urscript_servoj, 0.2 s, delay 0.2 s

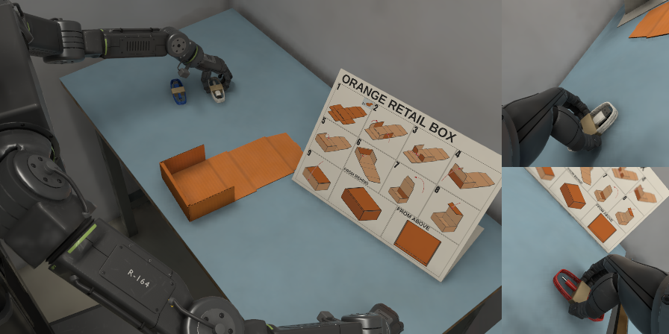R joints 39 43 -52 45 99 -35 -54, 578 -400 815, 2 1 -100, 90 44 2, 32, tips 13 10 105, 17 56 106, 3 55 106, -11 54 102, -23 54 92. L joints 25 41 -28 57 65 -33 -24, 573 410 816, 7 -1 -100, -98 17 -7, 33, tips 13 -12 105, 18 -58 105, 3 -58 106, -10 -57 103, -23 -54 92. Torso joints 840. Base. Camera 161 -747 1878, 27 60 -75, 91 -41 0
servoj([0.6852, 0.7556, -0.9123, 0.7767, 1.7346, -0.6185, -0.9471]) # right
rq_move(152) # right
set_thumb([0.013, 0.010, 0.105]) # right
set_index([0.017, 0.056, 0.106]) # right
set_middle([0.003, 0.055, 0.106]) # right
set_ring([-0.011, 0.054, 0.102]) # right
set_little([-0.023, 0.054, 0.092]) # right
servoj([0.4357, 0.7167, -0.4929, 0.9911, 1.1406, -0.5829, -0.4149]) # left
rq_move(150) # left
set_thumb([0.013, -0.012, 0.105]) # left
set_index([0.018, -0.058, 0.105]) # left
set_middle([0.003, -0.058, 0.106]) # left
set_ring([-0.010, -0.057, 0.103]) # left
set_little([-0.023, -0.054, 0.092]) # left
set_torso([0.840])
set_base([0.000, 0.000, 0.0000])

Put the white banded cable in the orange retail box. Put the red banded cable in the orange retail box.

servoj([0.7430, 0.9711, -1.0822, 1.2553, 1.4401, -0.5710, -0.3470]) # right
rq_move(204) # right
set_thumb([0.014, 0.033, 0.100]) # right
set_index([0.017, 0.047, 0.103]) # right
set_middle([0.004, 0.049, 0.104]) # right
set_ring([-0.011, 0.051, 0.102]) # right
set_little([-0.023, 0.052, 0.092]) # right
servoj([0.2949, 0.8674, -0.4347, 1.4641, 0.8743, -0.7223, 0.0468]) # left
rq_move(204) # left
set_thumb([0.014, -0.034, 0.100]) # left
set_index([0.017, -0.047, 0.102]) # left
set_middle([0.003, -0.053, 0.103]) # left
set_ring([-0.010, -0.053, 0.102]) # left
set_little([-0.023, -0.053, 0.092]) # left
set_base([0.000, 0.000, -0.0005])
